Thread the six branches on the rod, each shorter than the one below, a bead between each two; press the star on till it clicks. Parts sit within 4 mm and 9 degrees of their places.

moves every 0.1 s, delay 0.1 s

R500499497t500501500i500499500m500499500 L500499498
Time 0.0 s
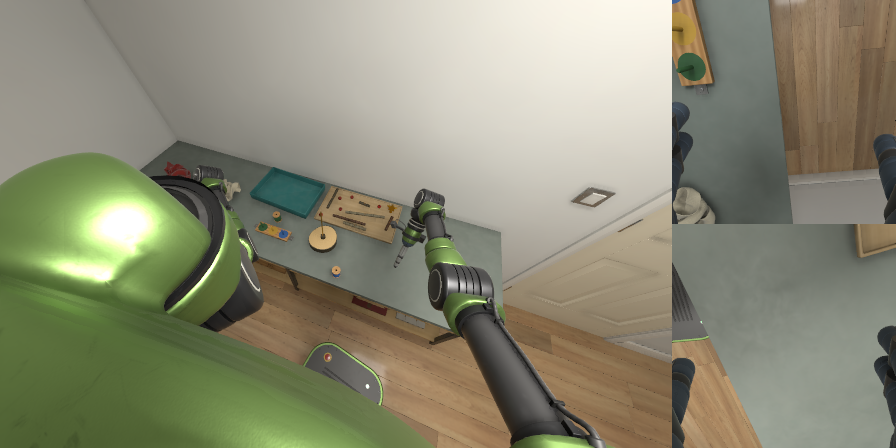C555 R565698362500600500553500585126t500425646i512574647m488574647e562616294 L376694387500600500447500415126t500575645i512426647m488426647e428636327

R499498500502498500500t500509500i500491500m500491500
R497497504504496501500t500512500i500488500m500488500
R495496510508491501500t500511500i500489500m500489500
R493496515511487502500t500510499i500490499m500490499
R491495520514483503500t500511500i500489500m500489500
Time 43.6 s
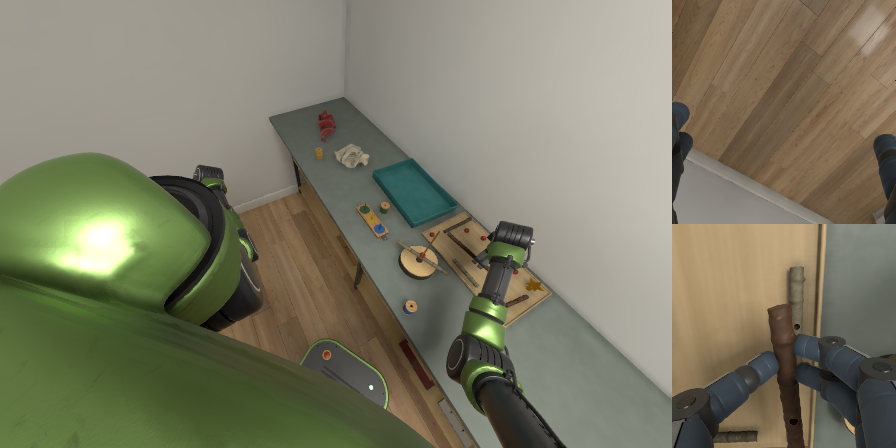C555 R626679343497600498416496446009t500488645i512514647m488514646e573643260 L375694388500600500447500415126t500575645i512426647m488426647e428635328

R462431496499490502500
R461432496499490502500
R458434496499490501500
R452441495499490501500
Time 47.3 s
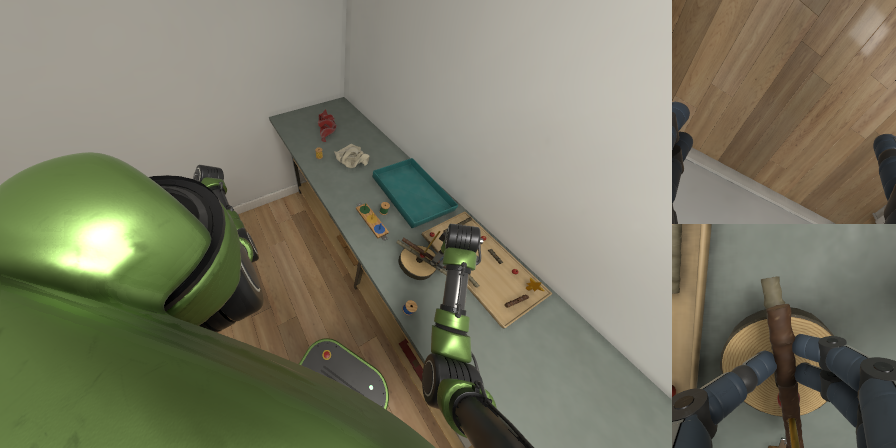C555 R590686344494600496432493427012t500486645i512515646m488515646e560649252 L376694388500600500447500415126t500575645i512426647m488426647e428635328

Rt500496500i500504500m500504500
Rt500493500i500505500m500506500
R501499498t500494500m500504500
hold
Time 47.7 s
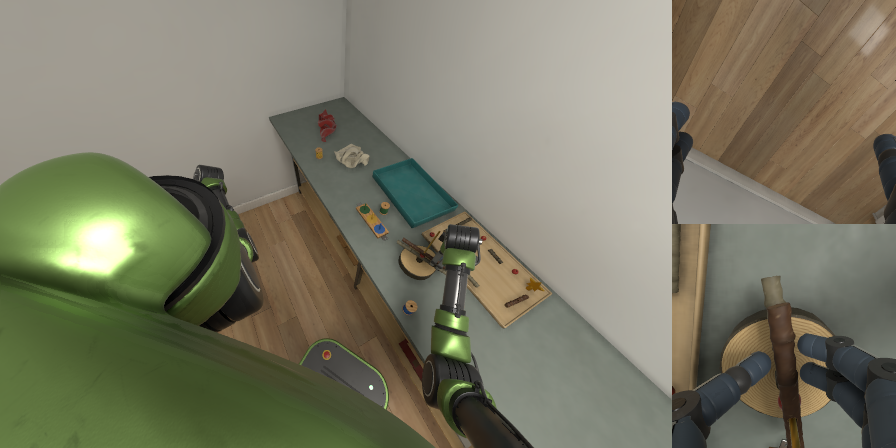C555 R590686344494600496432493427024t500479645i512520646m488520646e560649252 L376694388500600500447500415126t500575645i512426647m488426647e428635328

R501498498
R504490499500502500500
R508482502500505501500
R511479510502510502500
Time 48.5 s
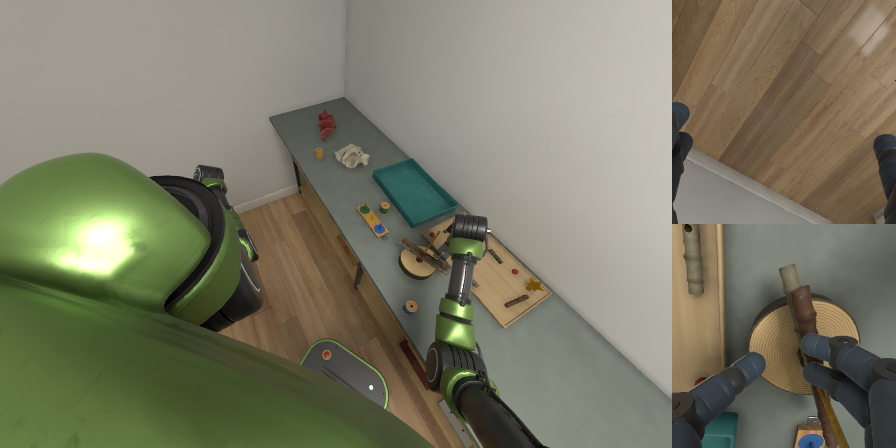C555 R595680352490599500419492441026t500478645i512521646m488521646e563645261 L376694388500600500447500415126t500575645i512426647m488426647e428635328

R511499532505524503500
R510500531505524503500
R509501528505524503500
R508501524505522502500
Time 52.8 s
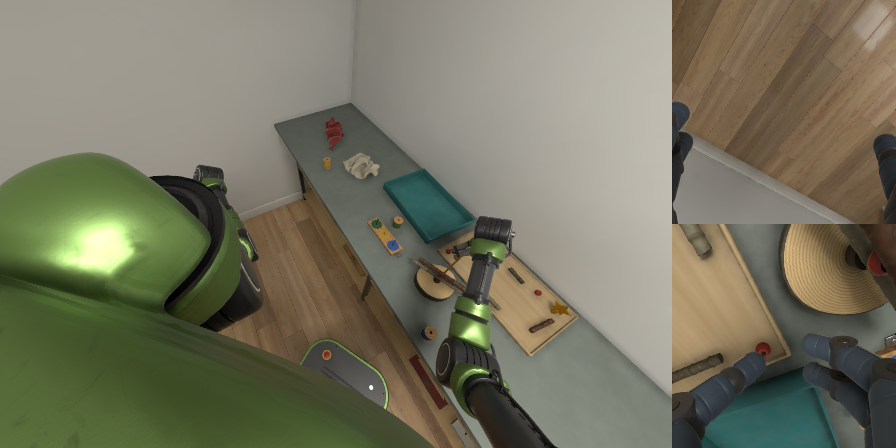C555 R613681347488598515402490483026t500478645i512521646m488521646e568645258 L376694388500600500447500415126t500575645i512426647m488426647e428635327

R510499480 B507514500
R511499480 B508514500
R511499480 B508514500
R512500480 B508515500
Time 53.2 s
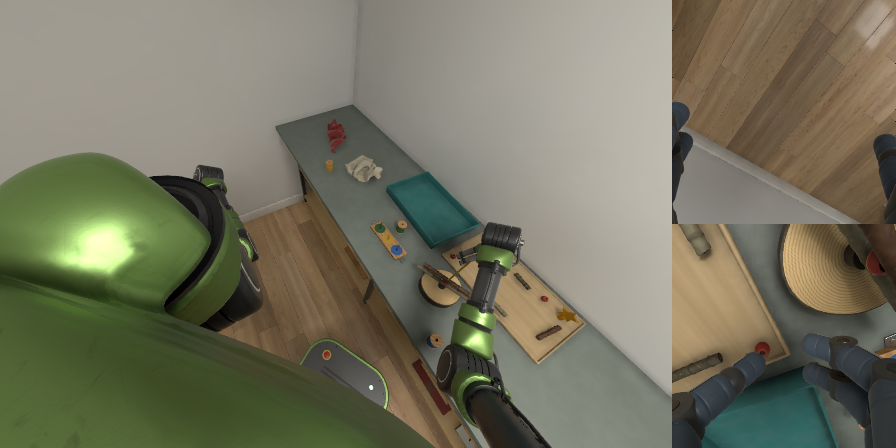C555 R616681341488598515402490483026t500478645i512521646m488521646e569646254 L376694388500600500447500415126t500575645i512426647m488426647e428635327

R512500479 B508515500
R512499479 B508515500
R512499479 B508515500
R513500478 B508516500
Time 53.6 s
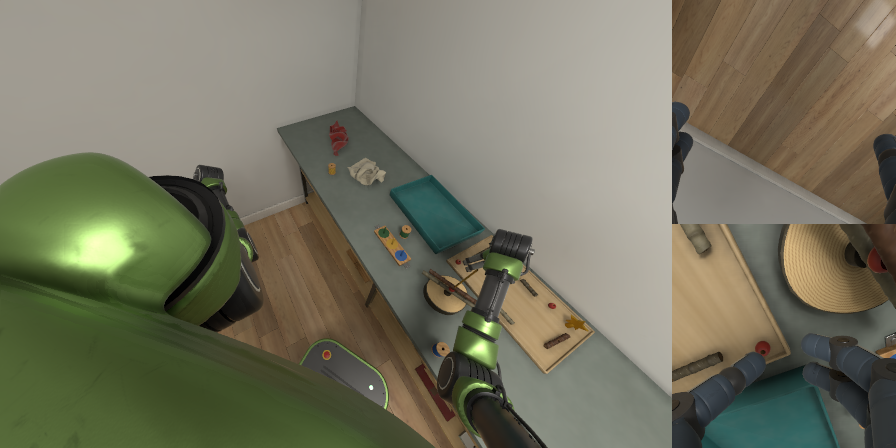C555 R619681335488598515402490483026t500478645i512521646m488521646e569648250 L376694388500600500447500415126t500575645i512426647m488426647e428635327

R512500478 B508516500
R513499478 B508516500
R512500477 B509515500
R513500477 B509515500
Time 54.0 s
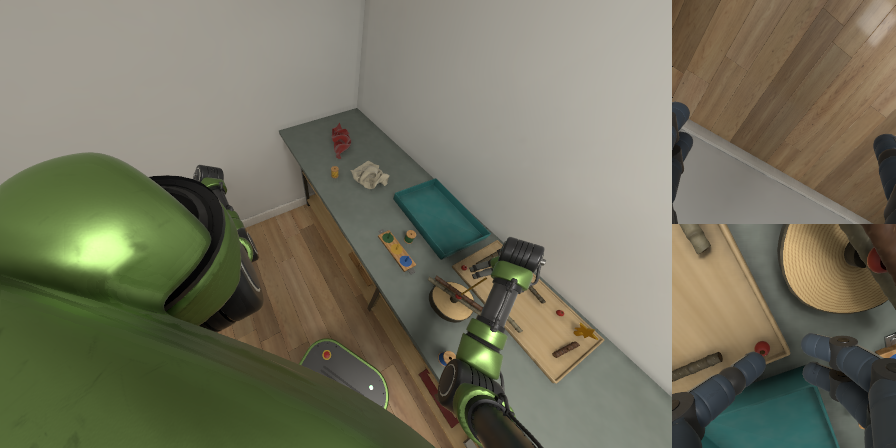C555 R623681328488598515402490483026t500478645i512521646m488521646e569649247 L376694388500600500447500415126t500575645i512426647m488426647e428635327

R513500477 B509516500
R513500477 B508517500
R512499477 B508516500
R512499477 B509516500
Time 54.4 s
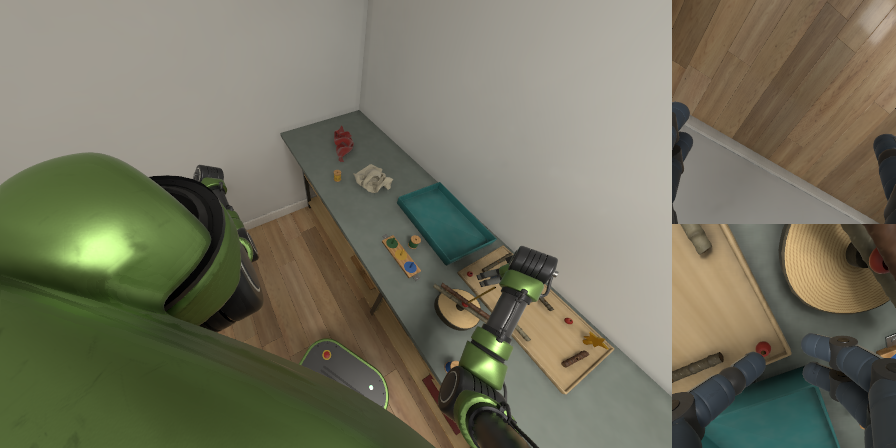C555 R627681322488598515402490483026t500478645i512521646m488521646e569650243 L376694388500600500447500415126t500575645i512426647m488426647e428635327

R513499477 B509516500
R514500477 B509517500
R513500478 B508516500
R513499477 B509516500
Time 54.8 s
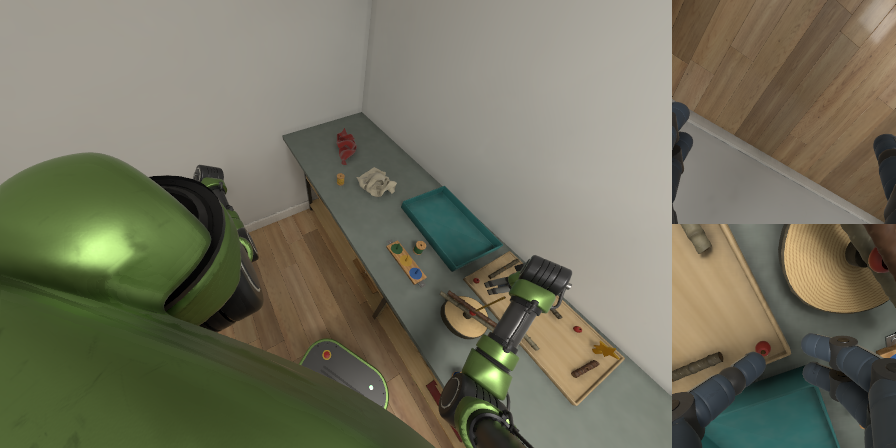C555 R631681316487598515402490483026t500478645i512521646m488521646e568651241 L375694388500600500447500415126t500575645i512426647m488426647e427635328

R513499477 B509516500
R513500476 B509516500
R512500477 B508516500
R513500477 B508516500
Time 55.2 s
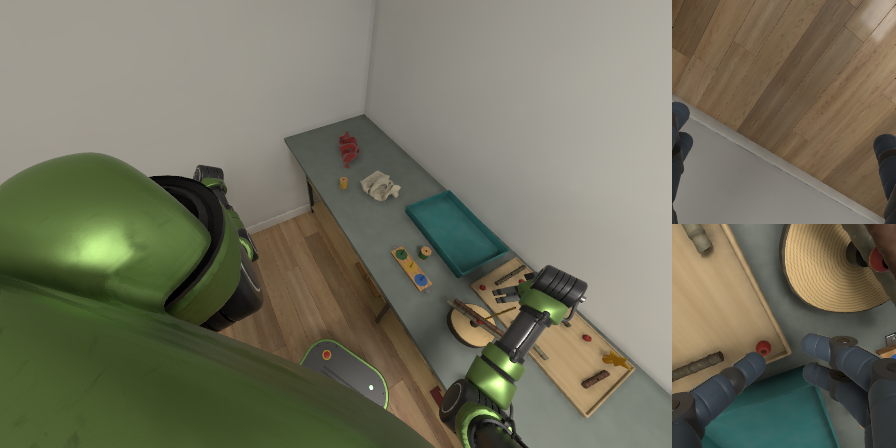C555 R634681309487598515402490483026t500478645i512521646m488521646e568652238 L375694388500600500447500415126t500575645i512426647m488426647e428635328

R513499478 B508516500
R513499478 B509516500
R512500478 B509516500
R513500478 B508515500
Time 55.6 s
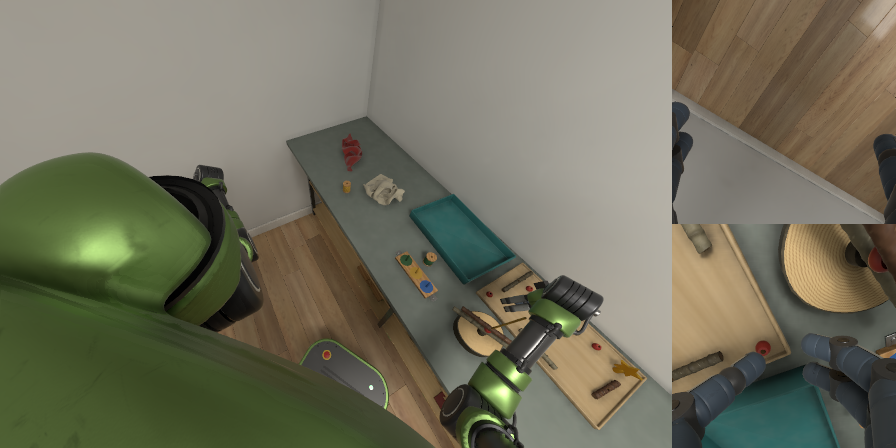C555 R638681303488598515402490483026t500478645i512521646m488521646e568652236 L376694388500600500447500415126t500575645i512426647m488426647e428635328

R512500478 B508515500
R512499478 B508515500
R512500478 B508515500
R512500480 B508515500
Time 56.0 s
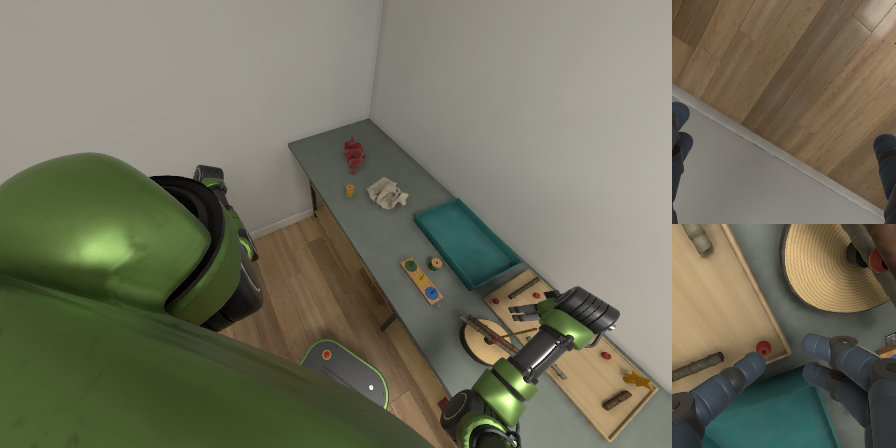C555 R642681297488598515402490483026t500478645i512521646m488521646e568653234 L375694388500600500447500415126t500575645i512426647m488426647e428635328

R512500480 B508515500
R511500480 B507514500
R511500480 B507513500
R511500480 B507513500
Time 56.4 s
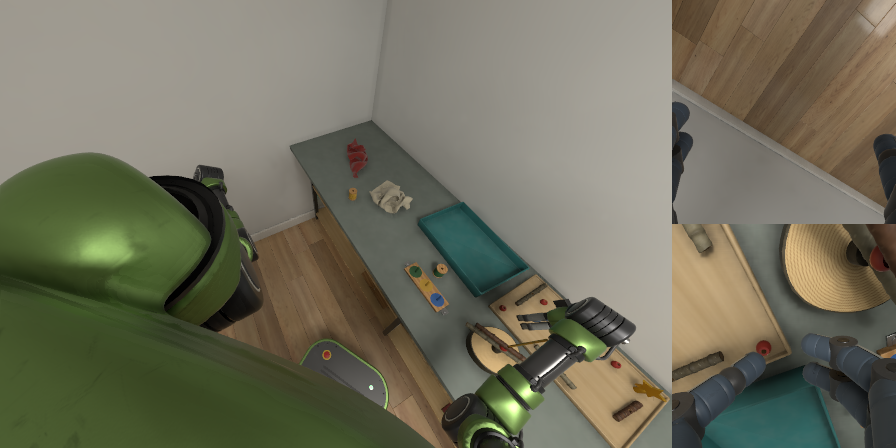C555 R645681291488598515402490483026t500478645i512521646m488521646e569653232 L376694388500600500447500415126t500575645i512426647m488426647e428635328

R511499480 B507513500
R511500481 B507513500
R510499482 B507513500
R510500483 B507513500
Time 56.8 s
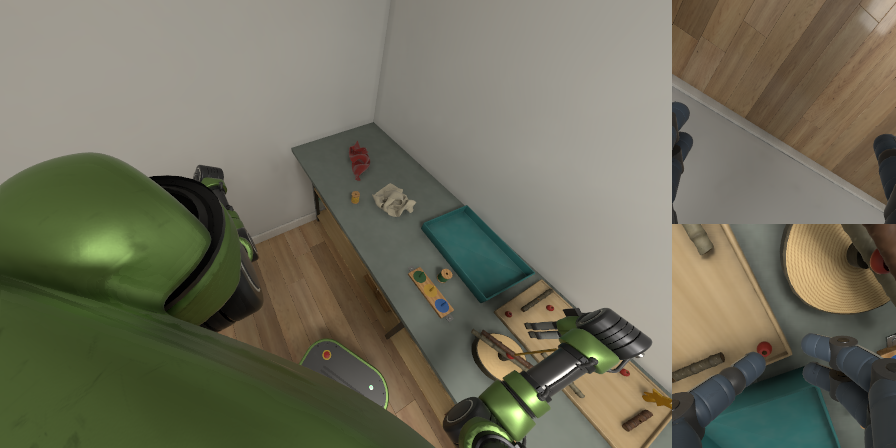C555 R649681286488598515402490483026t500478645i512521646m488521646e569653231 L375694388500600500447500415126t500575645i512426647m488426647e427635328

R509500483 B506512500
R509500483 B506511500
R509500483 B506511500
R509499483 B506511500
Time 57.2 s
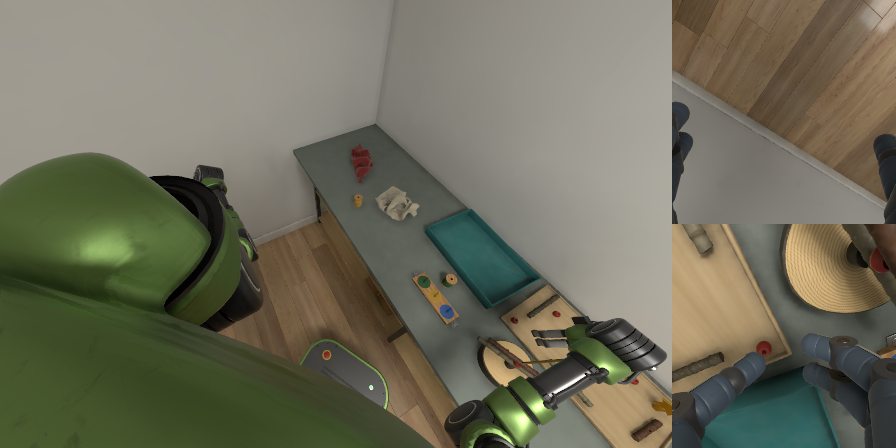C555 R652681280488598515402490483026t500478645i512521646m488521646e570653229 L375694388500600500447500415126t500575645i512426647m488426647e428635328

R509500485 B506510500
R508499485 B505510500
R508500486 B505510500
R507500486 B505509500
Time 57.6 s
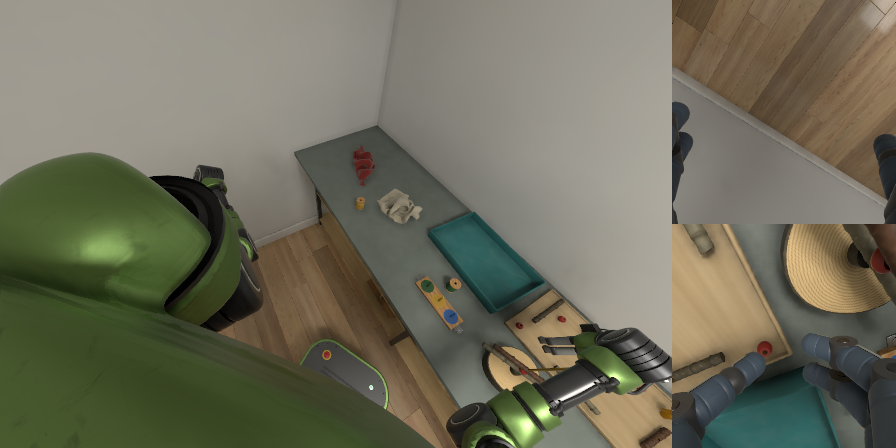C555 R654681276488598515402490483026t500478645i512521646m488521646e570653229 L375694388500600500447500415126t500575645i512426647m488426647e427635328

R507499487 B505508500
R507500488 B504508500
R507500488 B504508500
R506500488 B504507500
